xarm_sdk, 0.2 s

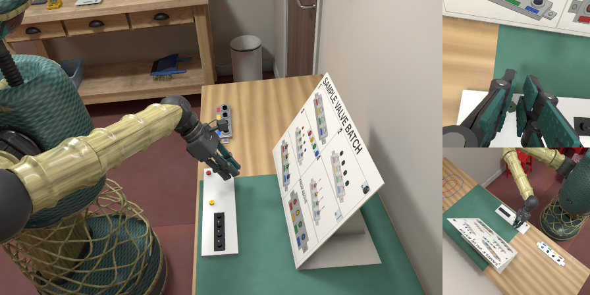R 677 -103 63, 54 -1 -84, -2 -100 0, 13. Base. Camera 839 -838 766, -18 75 -64, 98 15 -10
arm.set_servo_cartesian([676.5, -103.3, 62.7, -179.7, -32.4, -1.2])
arm.set_gripper_position(96)
base.move(0.0, 0.0, 0.0)

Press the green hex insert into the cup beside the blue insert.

arm.set_servo_cartesian([672.8, -78.8, 83.4, -179.7, -32.4, 2.3])
arm.set_gripper_position(0)
base.move(-0.2, 0.0, 0.0)
